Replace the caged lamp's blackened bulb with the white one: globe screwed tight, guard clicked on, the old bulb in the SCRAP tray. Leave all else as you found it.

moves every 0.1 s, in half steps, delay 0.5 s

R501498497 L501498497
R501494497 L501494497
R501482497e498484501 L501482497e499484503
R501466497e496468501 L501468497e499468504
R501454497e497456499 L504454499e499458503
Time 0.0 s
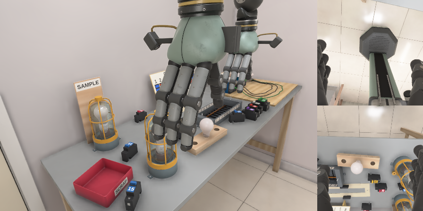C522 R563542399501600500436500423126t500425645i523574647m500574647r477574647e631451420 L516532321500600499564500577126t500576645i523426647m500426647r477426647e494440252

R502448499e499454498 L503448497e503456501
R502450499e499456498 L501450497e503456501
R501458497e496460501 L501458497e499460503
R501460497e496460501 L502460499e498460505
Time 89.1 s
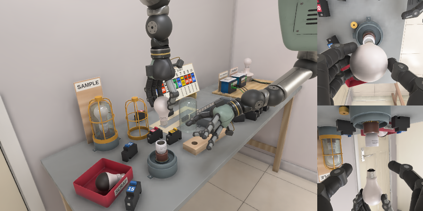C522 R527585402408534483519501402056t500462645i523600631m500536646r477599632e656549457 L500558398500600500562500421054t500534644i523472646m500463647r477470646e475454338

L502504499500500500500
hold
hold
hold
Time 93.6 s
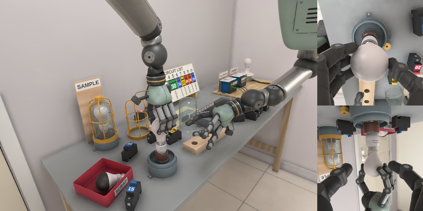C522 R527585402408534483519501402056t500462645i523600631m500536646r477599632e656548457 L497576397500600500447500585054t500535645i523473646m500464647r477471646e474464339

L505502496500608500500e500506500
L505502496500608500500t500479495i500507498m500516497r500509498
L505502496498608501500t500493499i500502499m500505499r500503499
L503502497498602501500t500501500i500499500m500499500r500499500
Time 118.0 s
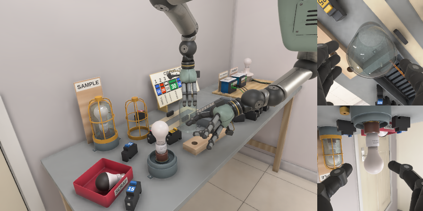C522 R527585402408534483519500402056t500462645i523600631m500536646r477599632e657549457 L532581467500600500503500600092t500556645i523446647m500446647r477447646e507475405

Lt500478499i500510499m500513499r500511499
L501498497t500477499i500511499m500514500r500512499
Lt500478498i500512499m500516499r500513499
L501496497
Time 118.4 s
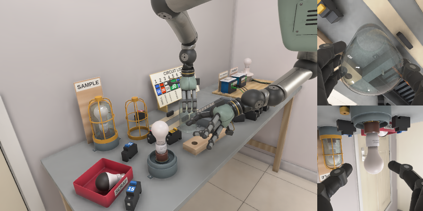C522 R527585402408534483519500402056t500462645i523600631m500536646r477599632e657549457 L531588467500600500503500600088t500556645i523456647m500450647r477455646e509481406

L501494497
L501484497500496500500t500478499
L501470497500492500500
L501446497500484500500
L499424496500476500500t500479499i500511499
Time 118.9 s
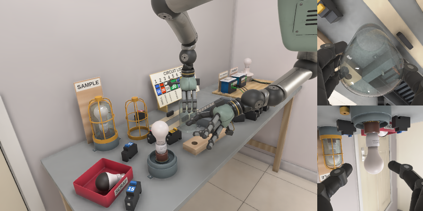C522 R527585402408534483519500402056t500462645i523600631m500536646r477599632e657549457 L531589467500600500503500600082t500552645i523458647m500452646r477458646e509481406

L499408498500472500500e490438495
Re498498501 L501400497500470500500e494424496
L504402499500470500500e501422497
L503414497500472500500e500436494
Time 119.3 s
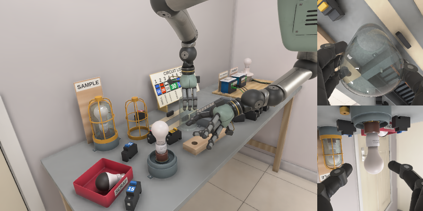C522 R527585402408534483519500402056t500462645i523600631m500536646r477599632e657549457 L532585467500600500498500600082t500551645i523458647m500452646r477458646e508480406

L499436498500480500500e502446493
L499460496500488500500e505460496
L499480496500494500500e506476500
L501492497
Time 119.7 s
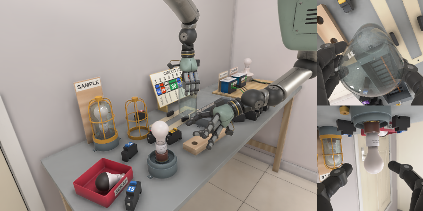C522 R527585402408534483519500402056t500462645i523600631m500536646r477599632e657549457 L532565467500600500477500597082t500551645i523458647m500452646r477458646e506467404

hold
hold
L497490491500496500500
L493478481500492500500
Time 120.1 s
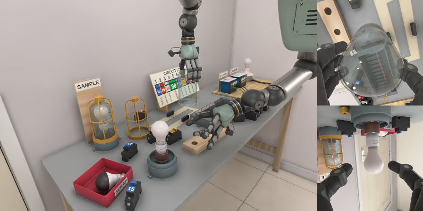C522 R527585402408534483519500402056t500462645i523600631m500536646r477599632e657549457 L531554467500600500464500593082t500551645i523458647m500452646r477458646e506455403

L485462465500488500500t500480499i500510499m500515499r500512499e475474471
L481446452502482499500e470452458
L472434440500476500500e465444444
L469428430500472500500e466440434
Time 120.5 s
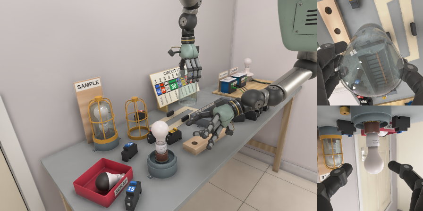C522 R527585402408534483519500402056t500462645i523600631m500536646r477599632e657549457 L532553467500600500464500593082t500552645i523458647m500452646r477458646e506454403

L467436425500472500500e467442427
L465446419500472500500e464456422
L462464412499472498500e458478417
L458480407499472498500e458488413
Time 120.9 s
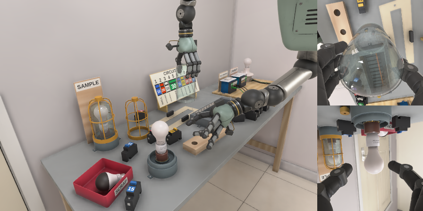C522 R527585403408534483519500402056t500462645i523600631m500536646r477599632e657549457 L528544460500600500453500588082t500552645i523458647m500452646r477458646e501448397

L456492405500472500500e470478411
L455496404498470501500e473480408
L459496402497472499500e473496406
L459496402499472498500e475506401
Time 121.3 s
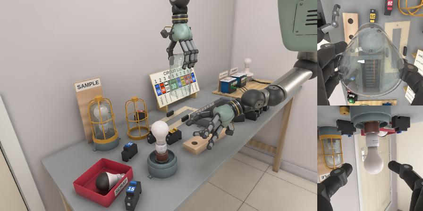C522 R527585402408534483519500402056t500462645i523600631m500536646r477599632e657549457 L520532443500600501435499576082t500552645i523458647m500452646r477458646e493436380

L458500405500472500500e481512400
L459506408500470500500e487516405
L467522427498472501500e488526430
L477542447498472501500e486534456
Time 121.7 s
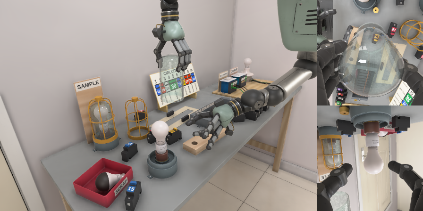C522 R527585402408534483519500402056t500462645i523600631m500536646r477599632e657549457 L510531422500600500420500560082t500552645i523458647m500452646r477458646e486432360

L487568469498472501500e485544486
L495588487498472501500
L501598497500472500500
L504600499501472502500
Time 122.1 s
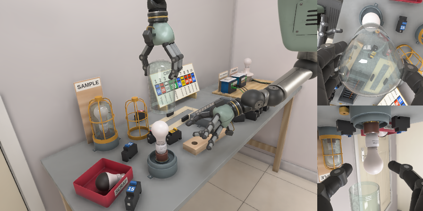C522 R527585402408535483519501402056t500462645i523600631m500536646r477599632e657549457 L500532402500600501409500541082t500552645i523458647m500452646r477458646e481435337

L504592499501474502500
L504582499500478500500
L502562499500486500500
L504544499501492502500
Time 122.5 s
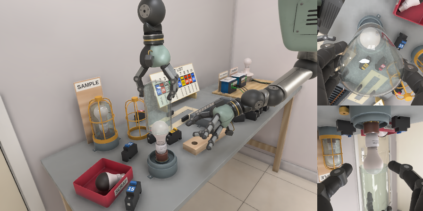C522 R527585402408535483519501402056t500462645i523600631m500536646r477599632e656549457 L497549396500600500402501521082t500552645i523458647m500452646r477458646e477445332

L504524499
L502510499
hold
hold
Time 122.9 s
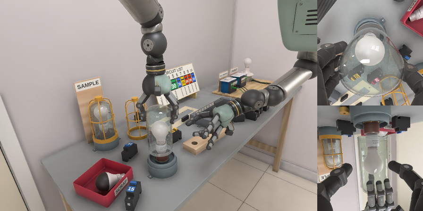C522 R527585402408535483519501402056t500462645i523600631m500536646r477599632e656549457 L497570396501600499400501503082t500552645i523458647m500452646r477458646e474458337

hold
hold
L504496501
L505496502
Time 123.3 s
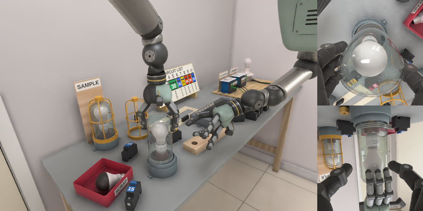C522 R527585402408534483519501402056t500462645i523600631m500536646r477599632e657549457 L497575396500600500400500500082t500552645i523458647m500452646r477458646e474463339

L505496502
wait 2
L504496501
L505498502
L505502502
L503504501500502500500
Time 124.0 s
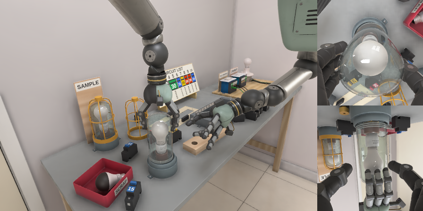C522 R527585402408534483519501402056t500462645i523600631m500536646r477599632e657549457 L497575397500600500400500500082t500552645i523458647m500452646r477458646e474463339

L504500501502522499500
L504500501501548502500e500512500
L503500501499576503500m500513499r500510499
L503500503500598500500
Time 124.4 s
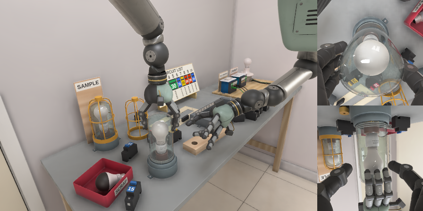C522 R527585402408534483519501402056t500462645i523600631m500536646r477599632e657549457 L498575397500600500400500500082t500552645i523458647m500452646r477458646e474463340

L503500503501610502500
L503500503501612502500t500481500i500509500m500514500e501510502
L503500503501610502500
L505500502501610502500
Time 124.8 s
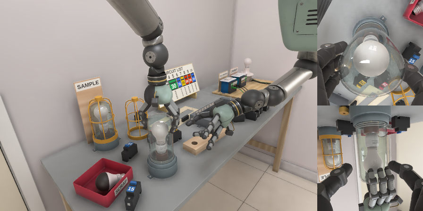C522 R527585402408534483519501402056t500462645i523600631m500536646r477599632e656549457 L498576397500600500403500525082t500552645i523458646m500453646r477459646e474464339

L506500504500610500500
L506500504500610500500t500480499i500511499m500516499r500512499e499504504
L506500504500612500500
L506500504500612500500t500479499i500513499m500517499r500514499
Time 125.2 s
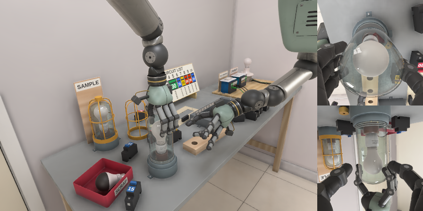C522 R527585402408535483519501402056t500462645i523600631m500536646r477599632e656550457 L498576397500600500451500587082t500551645i523457646m500452646r477458646e474464339

L506500504500610500500e499510498
L506502504500610500500t500485500i500510499m500513500r500511499
L508502504500610500500t500495500i500503500m500505500r500504500
L508502504500606500500t500501500i500499500m500499500r500499500
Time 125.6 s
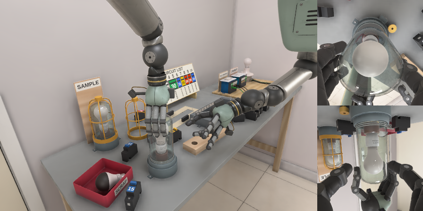C522 R527584402408534483519501402056t500462645i523600631m500536646r477599632e656549457 L497576397500600499531500595082t500551645i523457647m500451646r477457646e474464340

L506502504500586500500
L506502504500560500500t500501500
L505500502500512500500t500501500i500499500m500500501r500501500
L504500501500464500500t500503500i500497500m500498500r500499500e499502498
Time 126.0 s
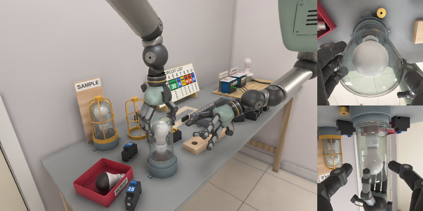C522 R527585402408535483519501402056t500462645i523600631m500536646r477599632e656549457 L497576397500600500591500541082t500551645i523456647m500451646r477457646e474465339

Re498500501 L506500498501426497500t500506500i500492500m500494500r500493500
L505498496502402499500t500506500i500490500m500493500r500489500
L503498497500392500500t500503500i500493500m500495500r500490500
L502500499500392500500m500499500r500496500
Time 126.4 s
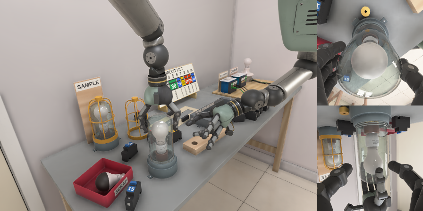C522 R527585402408534483519501402056t500462645i523600631m500536646r477599632e656549457 L498576397499600500599501488086t500552645i523455647m500449646r477454646e474463341

Re500500500 L503498501500390500500m500502500r500501500e499512496
L502498499500390500500m500503500
L502500499500390500500m500502500
L502500499500390500500
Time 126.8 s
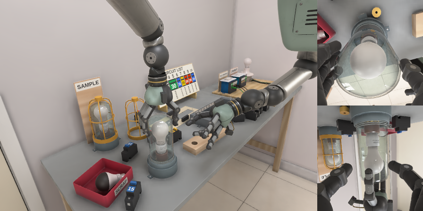C522 R527585402408534483519501402056t500462645i523600631m500536646r477599632e657549457 L498576397500600500589500546097t500557645i523447647m500442647r477445646e474464340

L502498499501390502500e499512496
L502498499501392502500
L502498499500390500500
L502498499502390499500e501508497
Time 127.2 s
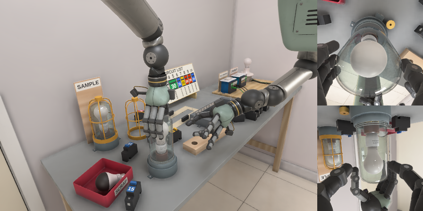C522 R527585402408534483519500402056t500462645i523600631m500536646r477599632e657549457 L498577397500600500527500596095t500557645i523445647m500444646r477444646e474468338

L502498499500390500500
L504498499500392500500
L504500499500390500500
L503500501501390502500
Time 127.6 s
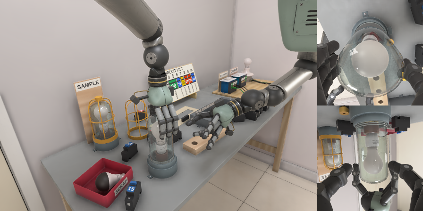C522 R527585402408534483519501402056t500462645i523600631m500536646r477599632e657550457 L498577397500600500447500585095t500557645i523445647m500444646r477444646e474471337

L502498499501390502500e501506502
L502498499502392499500
L503498501502392499500
L502498499500390500500e500496506
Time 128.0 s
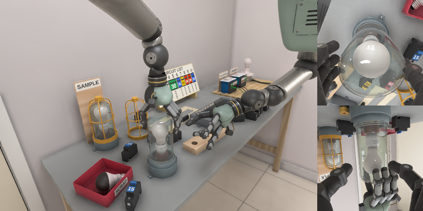C522 R527585402408534483519500402056t500462645i523600631m500536646r477599632e657549457 L498577397500600500402500518095t500557645i523445647m500444646r477444646e474474335

L502498499500390500500e499486509
L503498501500390500500
L504498499500390500500
L502498499500390500500e499494504
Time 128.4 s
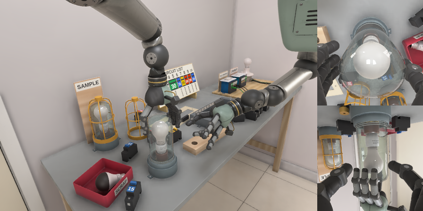C522 R527585402408534483519500402056t500462645i523600631m500536646r477599632e657550457 L498577397500600500420500440095t500557645i523445647m500444646r477444646e474476334

L502500499500390500500
L502498499501394502500t500499500i500501500m500502500r500502500e499500498
L504498499501412502500t500495500i500505500m500506500r500506500
L502498499502438499500t500492500i500508500m500509500r500509500
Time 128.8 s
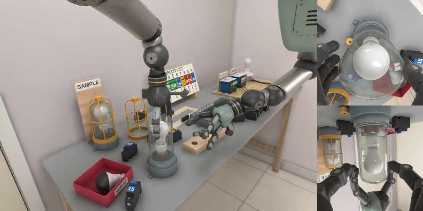C522 R527585402408534483519500402056t500462645i523600631m500536646r477599632e657550457 L498577397500600500490500400095t500557645i523445647m500444646r477444646e474476335

L502500499502468499500t500489500i500510500m500511500r500511500
L502498499500490500500i500505500m500500501r500506500
L504498499t500505500i500505500m500499500r500504500
Lt500498501i500502500m500506500
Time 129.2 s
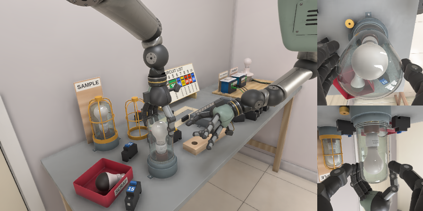C522 R527585402408534483519501402056t500462645i523600631m500536646r477599632e657549457 L498576397500600500565500424094t500557645i523446647m500445646r477445646e474476335

L502498499500504500500t500489500i500506500m500511500r500507500
L504498499500522500500t500480499i500509500m500513500r500511500
L504498499500546500500r500511500
L504498499500576500500t500479498i500511499m500516499r500514499e500484511
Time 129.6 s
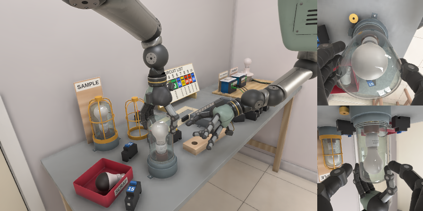C522 R527585402408534483519501402056t500462645i523600631m500536646r477599632e657549457 L498577397500600500579500439084t500550645i523454647m500448647r477453646e474477334

L502498499498598501500
L502498499498606501500
L502498499500610500500
L502498499500610500500e499488504
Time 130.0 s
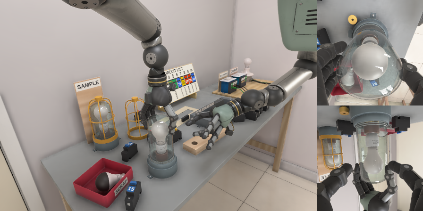C522 R527585402408534483519501402056t500462645i523600631m500536646r477599632e657549457 L498577397500600500572500430082t500550645i523457647m500450646r477455646e474477334

L501498502498608501500
L501498502498608501500
L501498502500610500500e498482507
L501498504500608500500
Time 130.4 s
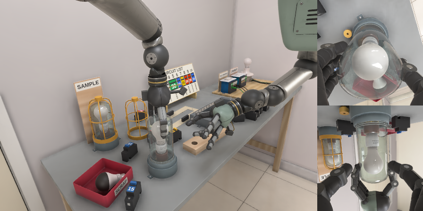C522 R527585402408534483519500402056t500462645i523600631m500536646r477599632e657549457 L498577397500600500507500400081t500550645i523458647m500451646r477456646e474474335

L501498504499610503500
L501498504499608503500t500479499i500508500m500514500r500512500
L504498505500608500500e500484513
L504498505500608500500
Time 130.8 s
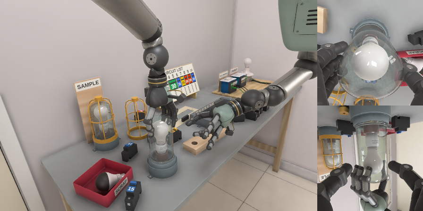C522 R527585402408534483519501402056t500462645i523600631m500536646r477599632e657549457 L498577396500600500432500427081t500551645i523458647m500452646r477456646e474472336

L504498505501608502500
L506498506501608502500e501484515
L506498506501610502500e502480516
L508498504501610502500e501498508
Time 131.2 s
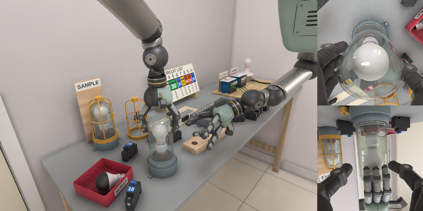C522 R527585402408535483519501402056t500462645i523600631m500536646r477599632e657550457 L497577396500600500400500500081t500551645i523458647m500452646r477456646e474469337

L508498504501608502500
L508498504500610500500
L510498503500608500500e500500506
L509498501501608502500e499512496
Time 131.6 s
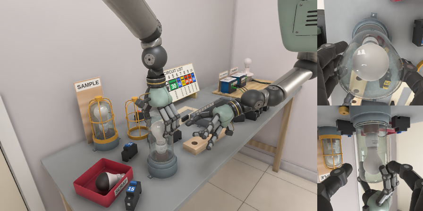C522 R527585402408535483519501402056t500462645i523600631m500536646r477599632e657550457 L497577396501600500432501573081t500551645i523458647m500452646r477456647e474466339

L509498501502608499500e499510492
L508498499500610500500e500496500
L508498497500608500500t500484499i500507499m500511500r500510499e501494502
L508498497500610500500t500495500i500502500m500504500r500503500e501496502
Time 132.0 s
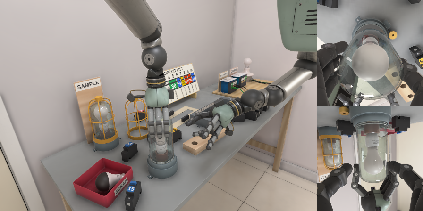C522 R527585402408535483519501402056t500462645i523600631m500536646r477599632e657549457 L497577397500600499507501600081t500550645i523458647m500451646r477456647e474464340

L508498497500604500500t500501500i500499500m500499500r500499500e500490506
L507498495500586500500e501488508
L505498496500558500500t500501500i500499500e501494502
L504498499500510500500t500501500m500499500r500499500
